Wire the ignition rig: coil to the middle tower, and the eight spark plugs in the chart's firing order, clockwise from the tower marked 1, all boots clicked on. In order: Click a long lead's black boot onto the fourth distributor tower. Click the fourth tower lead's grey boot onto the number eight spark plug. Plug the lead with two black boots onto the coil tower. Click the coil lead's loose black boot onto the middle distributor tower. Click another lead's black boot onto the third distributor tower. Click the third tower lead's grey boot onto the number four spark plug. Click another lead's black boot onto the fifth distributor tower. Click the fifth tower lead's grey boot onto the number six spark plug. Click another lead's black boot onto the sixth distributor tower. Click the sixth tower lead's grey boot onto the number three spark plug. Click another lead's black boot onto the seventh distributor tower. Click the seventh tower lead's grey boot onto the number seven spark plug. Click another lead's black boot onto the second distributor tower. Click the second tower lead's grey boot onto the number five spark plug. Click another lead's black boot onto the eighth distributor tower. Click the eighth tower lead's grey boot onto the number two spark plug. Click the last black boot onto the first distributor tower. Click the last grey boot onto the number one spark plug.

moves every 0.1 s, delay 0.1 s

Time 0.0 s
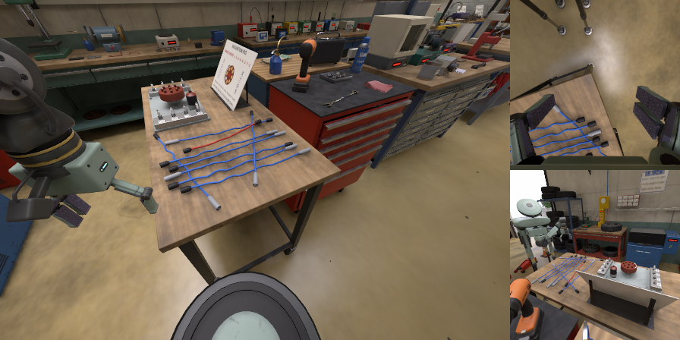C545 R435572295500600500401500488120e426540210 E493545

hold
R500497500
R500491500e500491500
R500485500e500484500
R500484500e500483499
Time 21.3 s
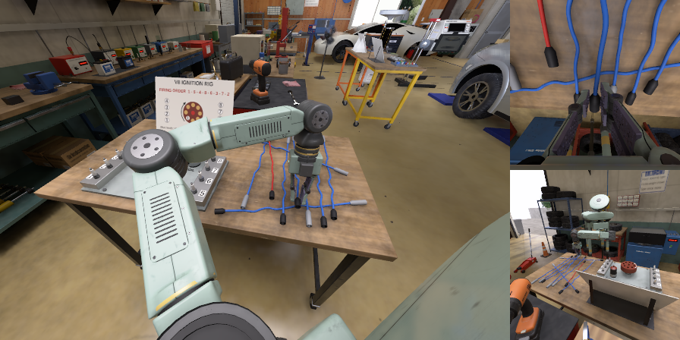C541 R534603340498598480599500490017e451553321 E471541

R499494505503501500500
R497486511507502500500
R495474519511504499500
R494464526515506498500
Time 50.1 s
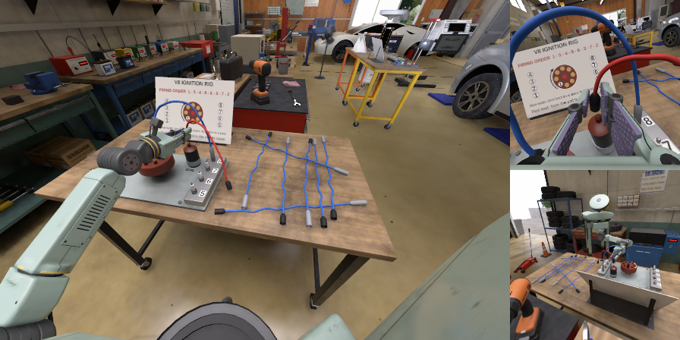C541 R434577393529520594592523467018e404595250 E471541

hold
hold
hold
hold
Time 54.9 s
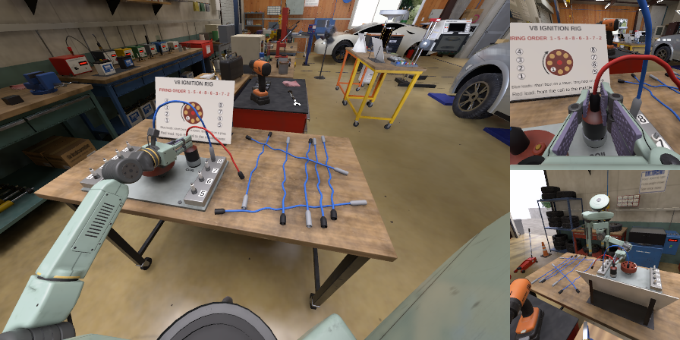C541 R433587393533519592594501466018e407604251 E471541

hold
hold
hold
hold
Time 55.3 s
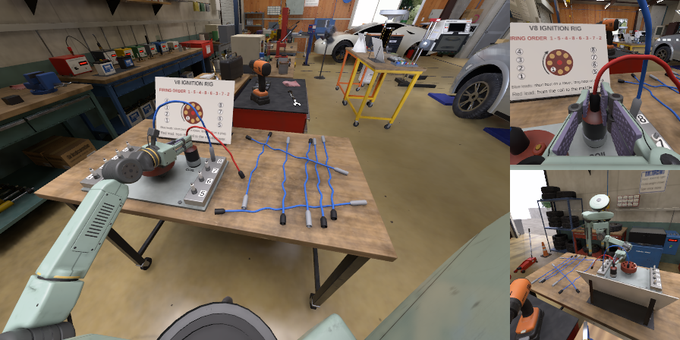C541 R433587393533519592594501466018e407604251 E471541

hold
hold
hold
hold
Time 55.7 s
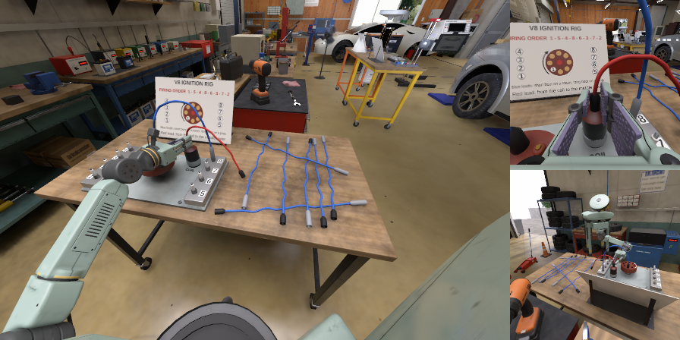C541 R433587393533519592594501466018e407604251 E471541

hold
hold
hold
hold
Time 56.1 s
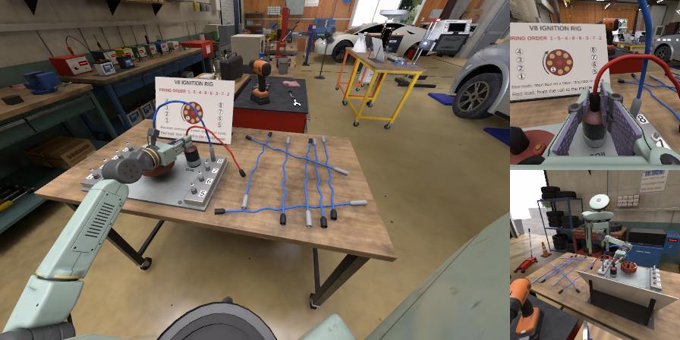C541 R433587393533519592594501466018e407604251 E471541

hold
hold
hold
R500499500500500500515
hold
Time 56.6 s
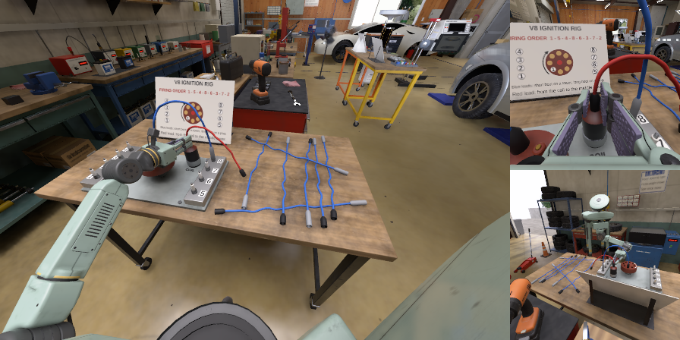C541 R433587393533519592594501466018e407604251 E471541

hold
hold
hold
hold
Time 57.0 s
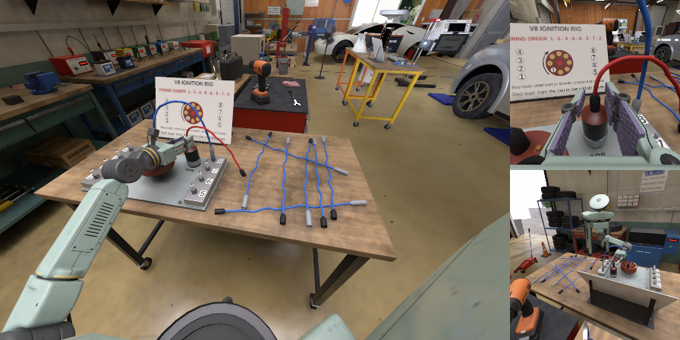C541 R433586393533519592594501466033e406603251 E471541

R500500499
R499498497
R497495493
R496489487500499500500
R500483482499497499500
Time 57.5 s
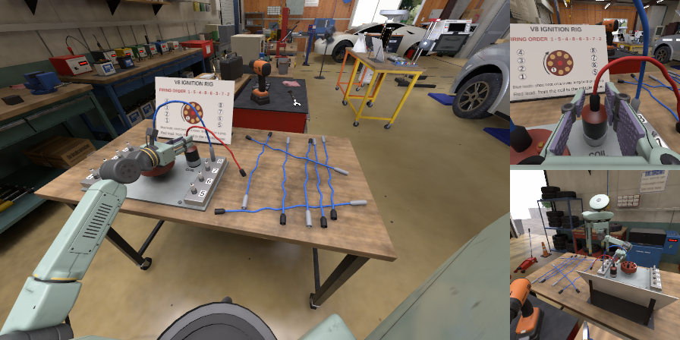C541 R432585392533519592594501466033e406603250 E471541

R509481478495494499500
R520483477492490498500e492460480
R529490480491487497500e495470490
R534495483490485496500e497481504
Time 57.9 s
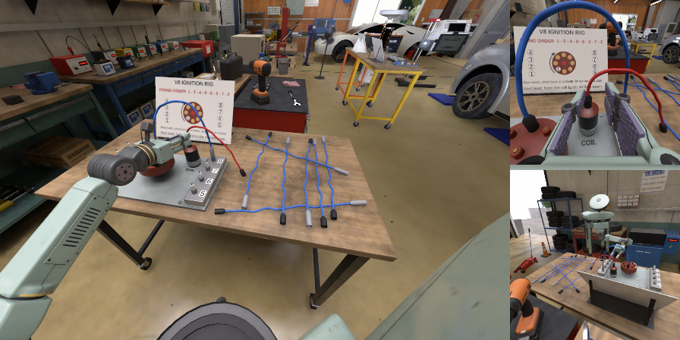C541 R436578383525524594597497475033e404592241 E471541

R539500484488483495500
R547505483486479494500
R553512484486476492500
R555518486487475492500
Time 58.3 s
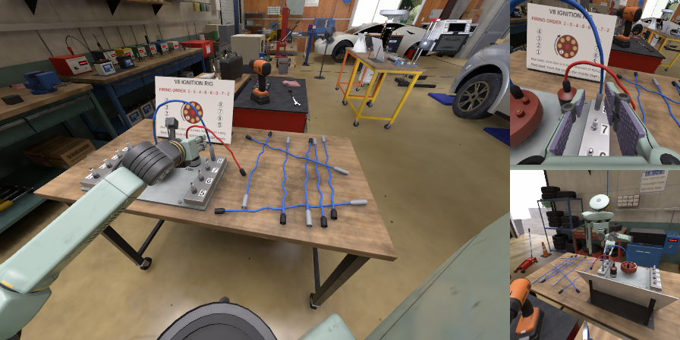C541 R454577375503540592599488502033e403582249 E471541

R553523489488475492500
R552528492489476491500
R550530495491478491500e541472578
R545529498493481492500e542461560
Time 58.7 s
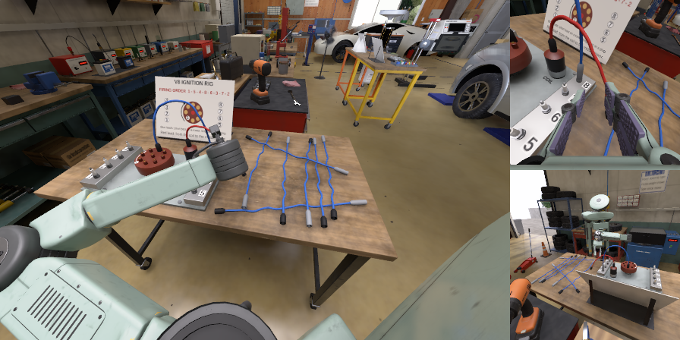C541 R477587370477556580589479540033e411569283 E471541

R536523499494484494500e539460544
R523516500496489495500e528476527
R512509500498495497500e514492513
R505504499499498498500
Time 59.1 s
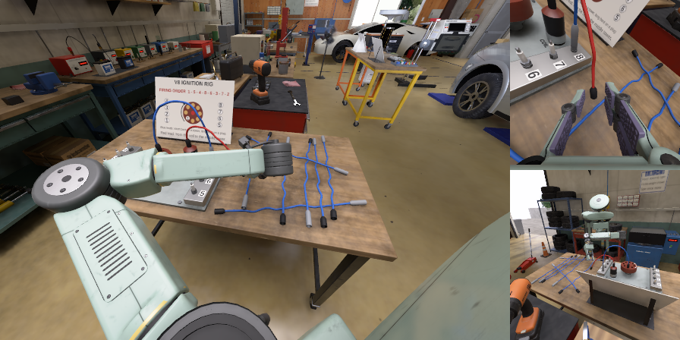C541 R492597370465564568575475562033e427556303 E471541

R501501500
hold
hold
R497505505
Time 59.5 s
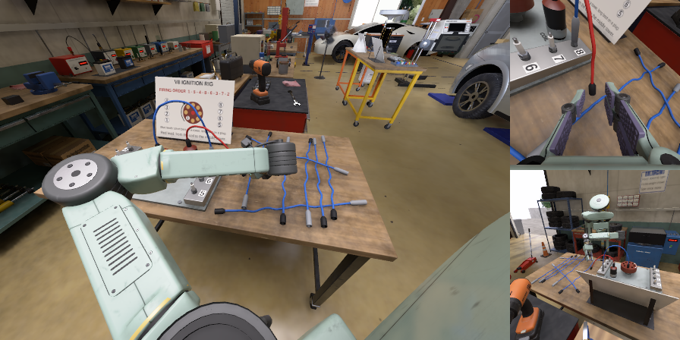C541 R494598370465565567573474563033e428555304 E471541

R494510510
R491517516500499499500
R489522519499498499500
R489520517
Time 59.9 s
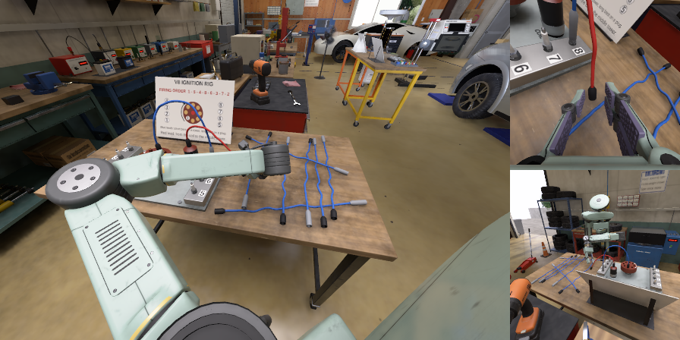C541 R491604375465566566572474564033e427558304 E471541

R492517513
R494512508
R497506504
hold
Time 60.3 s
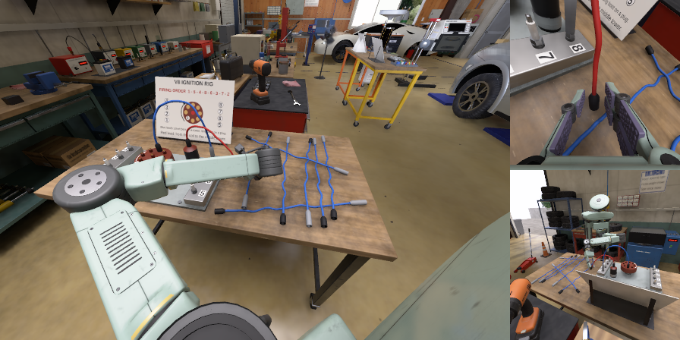C541 R487610380464566566572474565033e426562304 E471541

R500500500
hold
hold
R500500500500500500467
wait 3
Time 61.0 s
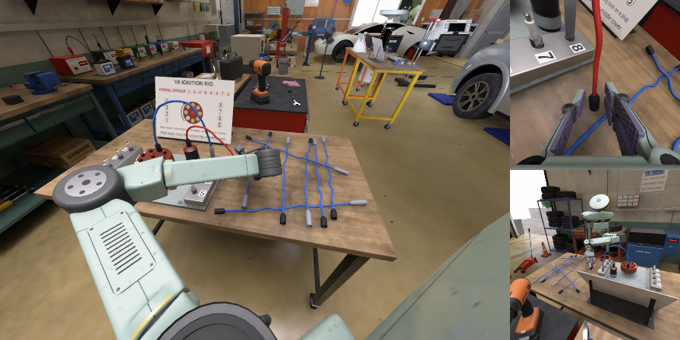C541 R487610380464566566572474565029e426563304 E471541

hold
hold
hold
hold
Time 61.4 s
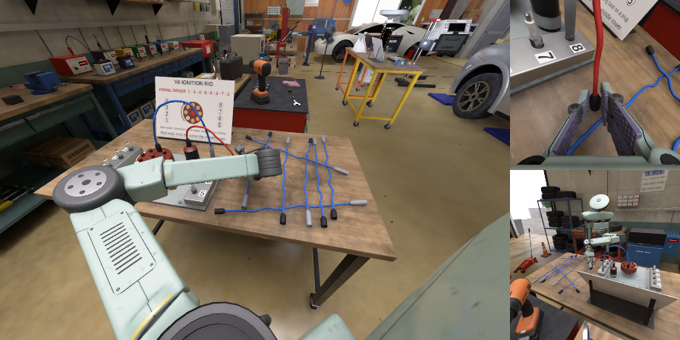C541 R487610380464566566572474565018e426563304 E471541

R499497500
R498492501
R497485501
R496477501
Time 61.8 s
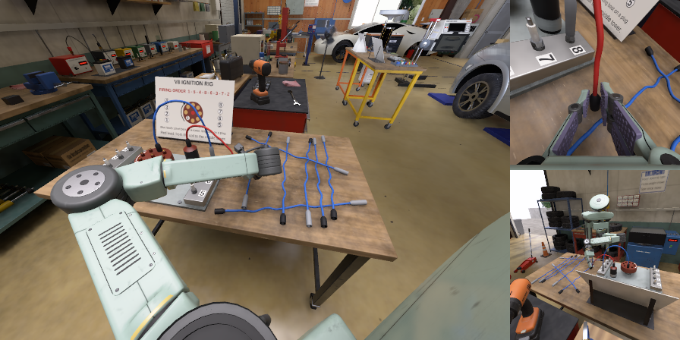C541 R487608381464566566572474565018e426561303 E471541

R496476501
R496482501
R497489501
hold
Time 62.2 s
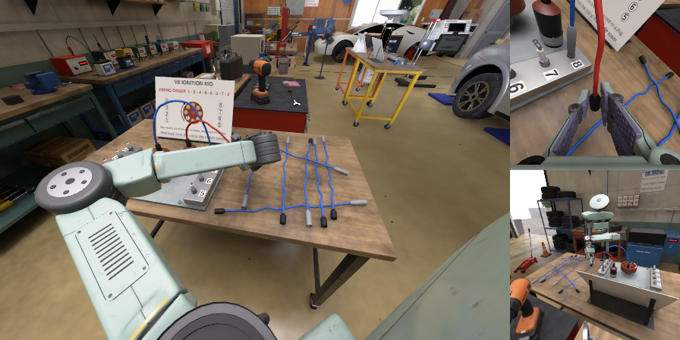C541 R485600381464566566572474565018e425558302 E471541

hold
hold
hold
R500500500
R498496500500501500500
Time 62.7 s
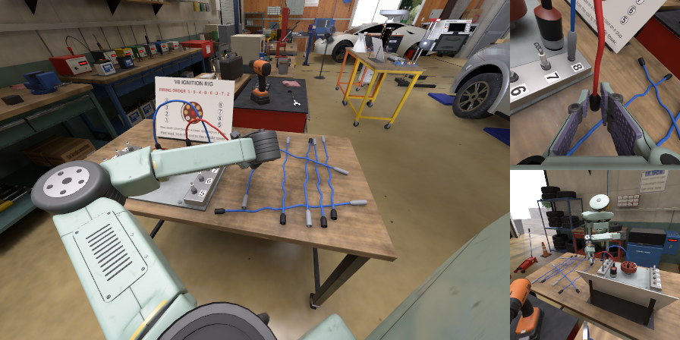C541 R485598381464566566572474565018e425557301 E471541

R495490499501502501500
R490480497501505502500
R484468495501508503500
R478458493502511505500
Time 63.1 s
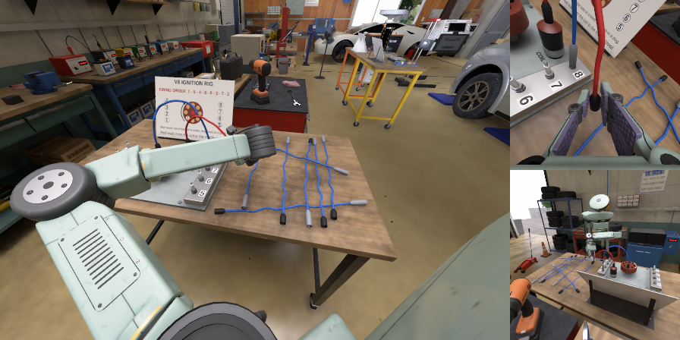C541 R482592380467565568576475560018e423555298 E471541

R475450492503513506500
R473449491503513506500
R470450490503513506500
R467453490504514505500
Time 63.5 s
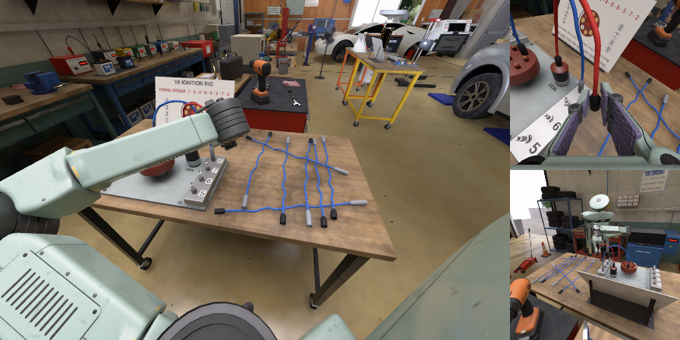C541 R470570376475559576588480544018e414550280 E471541

R462455490505515506500
R458464492505516506500
R453473495506516506500
R446483497507516505500
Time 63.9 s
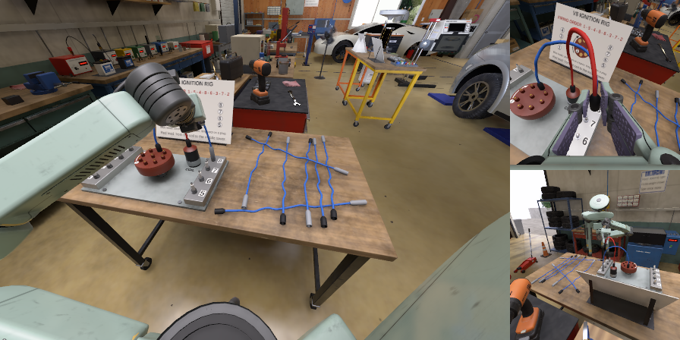C541 R453552372489552585597487521018e406556260 E471541

R443495500507516505500
R444506504507515505500
R446517506506514505500
R449525508506513504500
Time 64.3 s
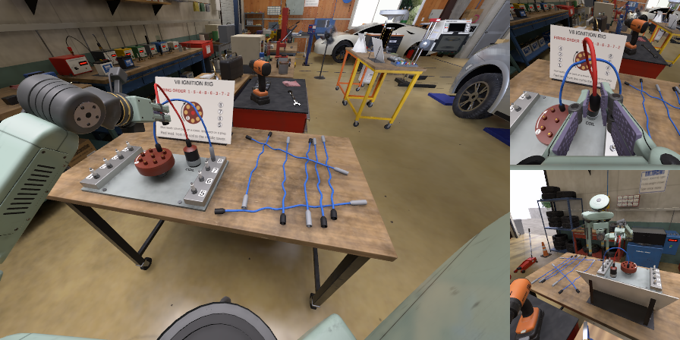C541 R429551372507543590600493496018e403575247 E471541

R451532511506512503500
R460537512505510503500
R470538511504508503500
R478535508503505502500
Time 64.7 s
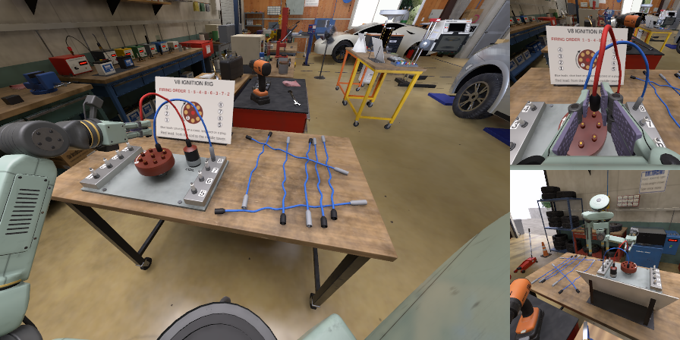C541 R409566376521537591598498478018e404594247 E471541

R488529505502503501500
R495521503
R498515501
R500507500
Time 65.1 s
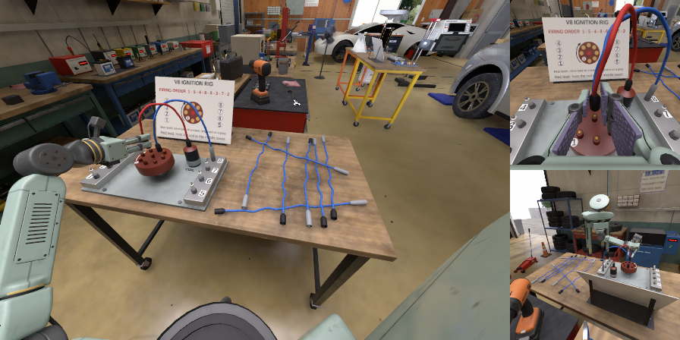C541 R404577378525534591596500474018e406604248 E471541

R500502500
hold
hold
R500503500
R500507500500500501500
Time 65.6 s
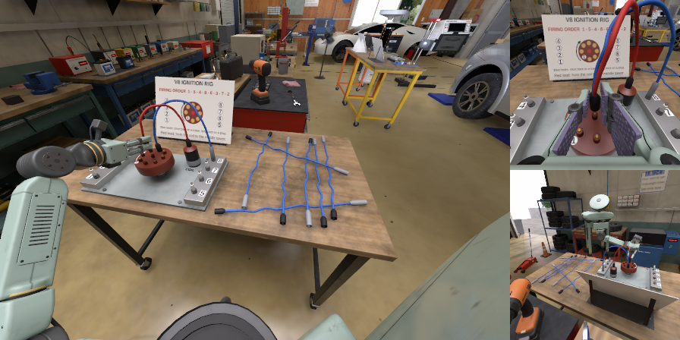C541 R404579378524535591597500474018e407605248 E471541

R500510501
R500511501
R500511500499500500500
R500510500
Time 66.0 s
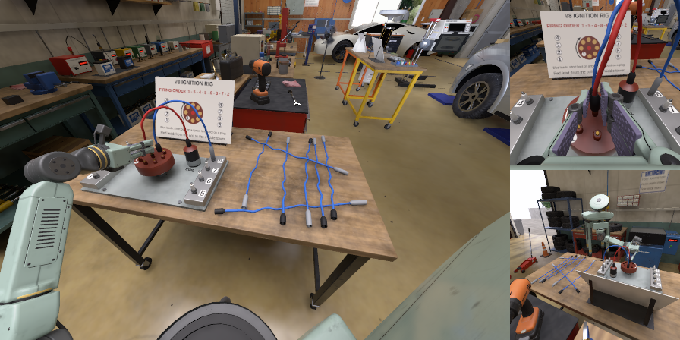C541 R404584378524535590596501474018e408608247 E471541

R500509500499500500500
R500509501499500500500
R500510501
R500512501498500501500
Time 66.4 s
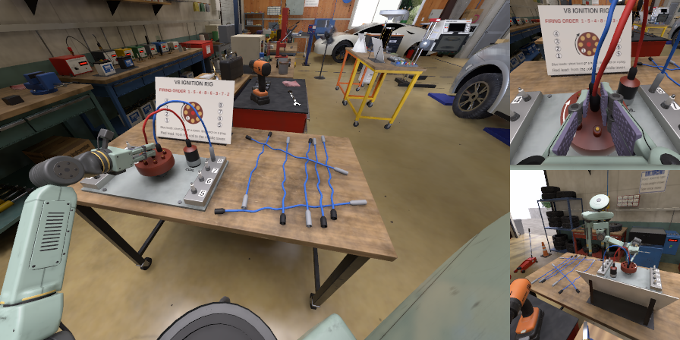C541 R404586378524536590596501474018e408609247 E471541

R500512501
R500513501
R500512502
hold
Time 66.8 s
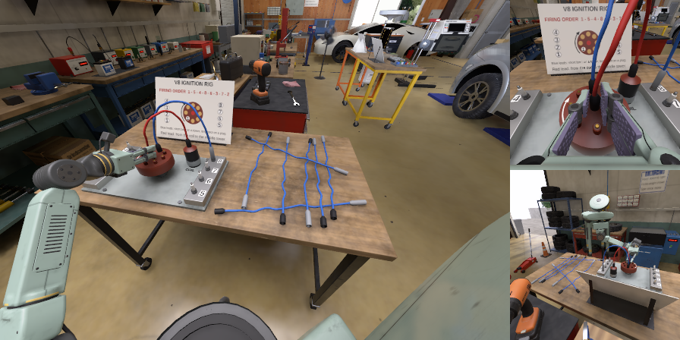C541 R404588378524535590596502474018e409611246 E471541

R500507502498500500500
R500505501
R500502501499500500500
R500499501500500500500
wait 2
R500499500501500500510
R500499500501500500507
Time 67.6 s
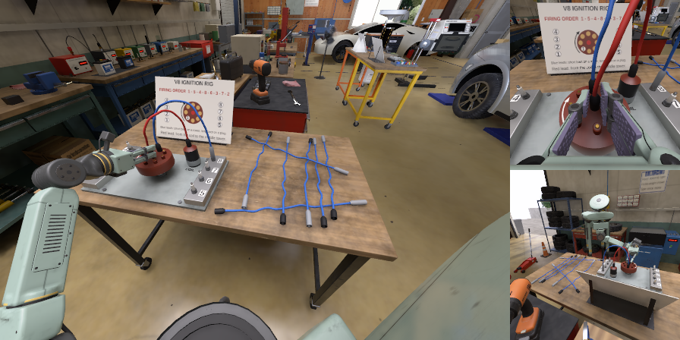C541 R404588378524536590596501474017e409610246 E471541

hold
hold
R500499499
R499497496
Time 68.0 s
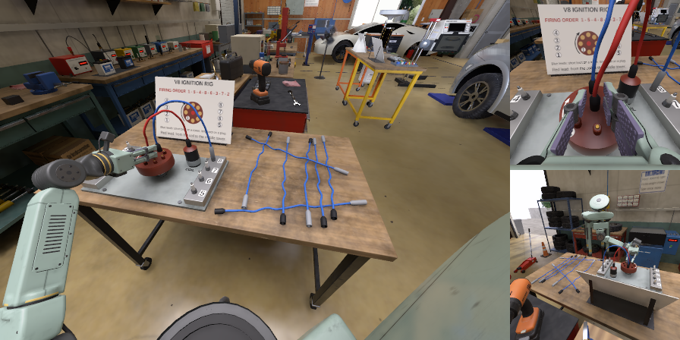C541 R404588378524535590596501474028e409611246 E471541

R498493491
R497486485499501500500
R502480481497503501500
R513477480494506502500
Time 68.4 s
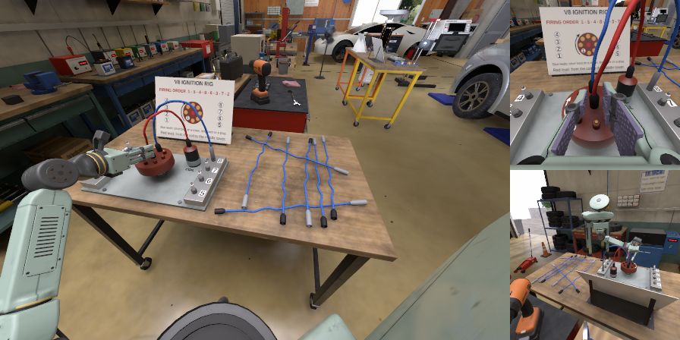C541 R403584374525535590596501473025e408609244 E471541

R529479485489511504500
R545485492485516506500
R556493499483519508500
R560499503483520510500
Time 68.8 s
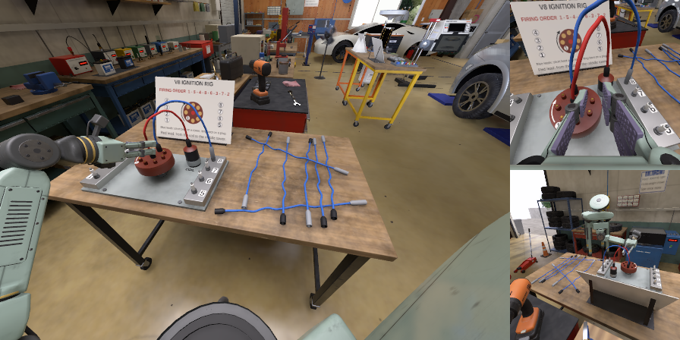C541 R418575368537553576589502455025e404591248 E471541

R563503505483521511500
R563506506483521513500
R561507507485521514500
R563508507487521515500
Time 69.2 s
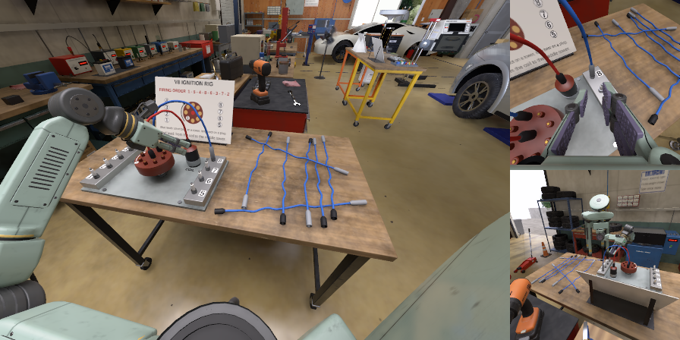C541 R442576370545574550573501432025e404578262 E471541

R560508507488520516500
R560508507490520517500e529471556
R561509507491521518500
R561510506492521518500
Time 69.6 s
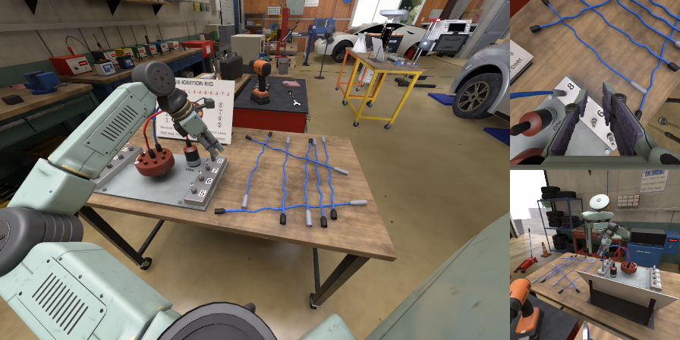C541 R470580373535591521548502412025e414563286 E471541

R558509505494520518500
R554508505497519517500
R541507504499514514500
R528505502499510509500
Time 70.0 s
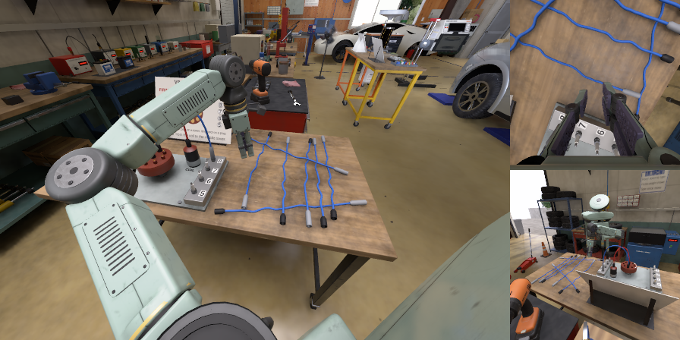C541 R495584376513599504518501402025e432552307 E471541

R516502501500506505500
hold
R501500500
hold
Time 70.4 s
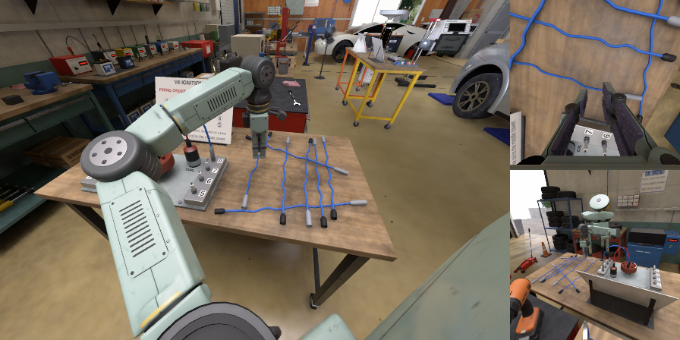C541 R503585376503600502508502400025e440549313 E471541

hold
B503501500
B514503501
B528505501
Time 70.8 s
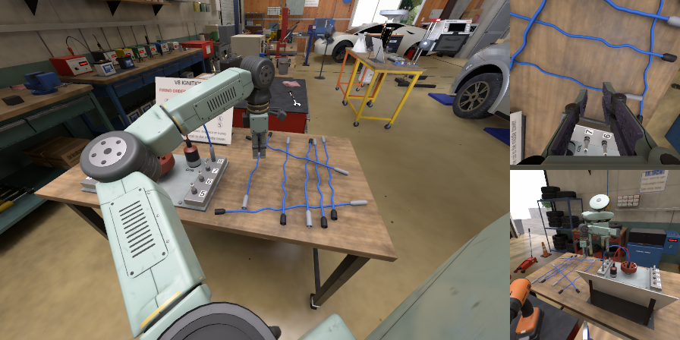C541 R503585377503600503508502400025e440549313 E471541

B541508502
B551510503
B557512503
B557512502
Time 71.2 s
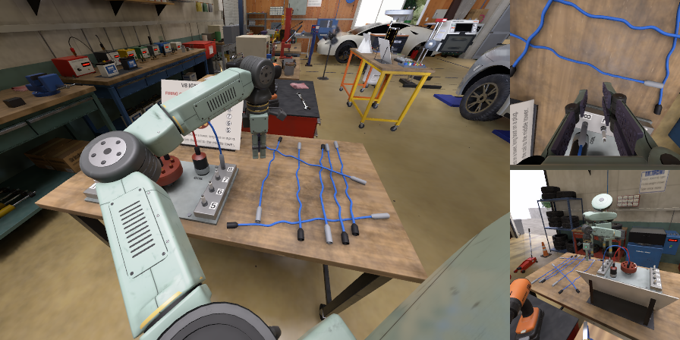C541 R503585377503600503508502400025e442549311 E471541

B553511502
B545509502
B535507502
R500500500 B522504501
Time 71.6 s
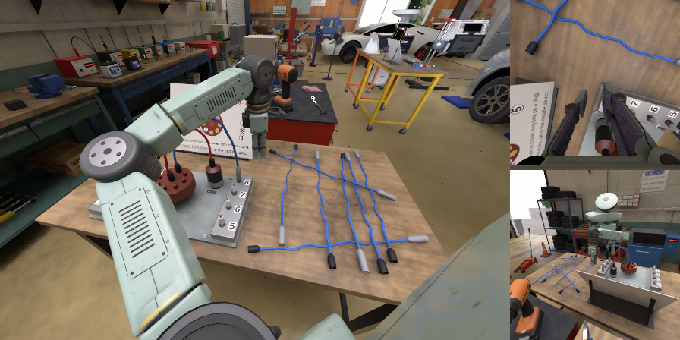C541 R503585376504600502508502400025e442549311 E471541

hold
hold
hold
hold
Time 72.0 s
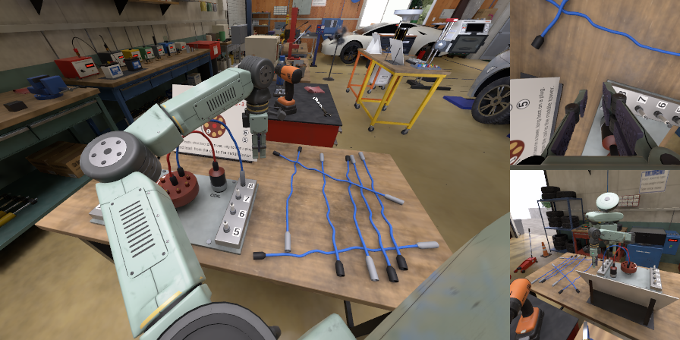C541 R503585377503600502508502400025e440550314 E471541

hold
hold
R501500500
R506502503500503502500
R512505506500507504500
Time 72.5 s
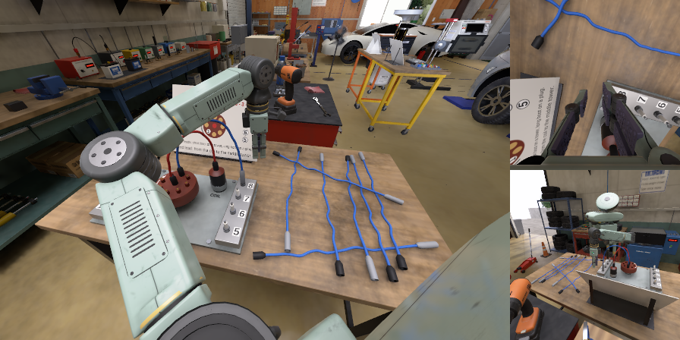C541 R503585377503600502508502400025e440549313 E471541

R520508514500512506500
R526511523500516508500
R528513534501520508500
R526515543502524508500
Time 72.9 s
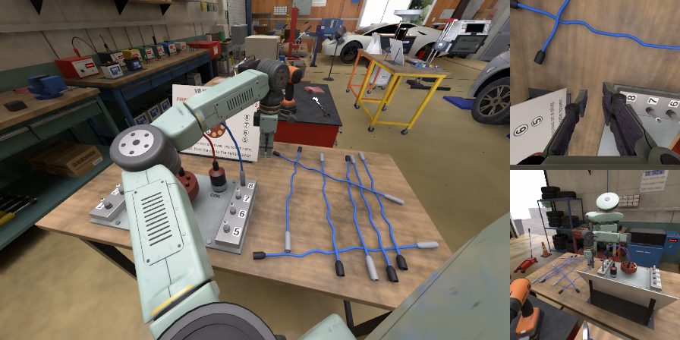C541 R511589383495600502491501400025e451549320 E471541

R520516550502525507500
R514516552502524506500
R509514549502521505500
R507512543503519503500
